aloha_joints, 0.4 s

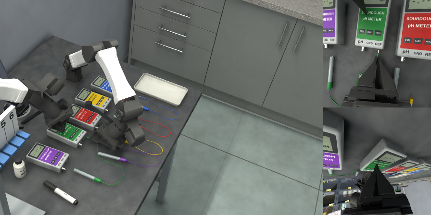R joints 70 -6 132 21 105 22, 198 -9 43, 43 39 -82, -68 73 0, 0. L joints 34 45 74 76 65 24, 302 29 20, -44 -21 -87, 6 96 -26, 5. Camera 802 -851 1215, -20 68 -71, 91 39 12
[0.596, 0.794, 1.294, 1.328, 1.133, 0.413, 0.06, 1.217, -0.104, 2.312, 0.370, 1.838, 0.386, 0.00]

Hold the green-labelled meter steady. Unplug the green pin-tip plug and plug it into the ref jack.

[0.599, 0.746, 1.372, 1.277, 1.134, 0.461, 0.00, 1.217, -0.105, 2.312, 0.370, 1.836, 0.386, 0.00]
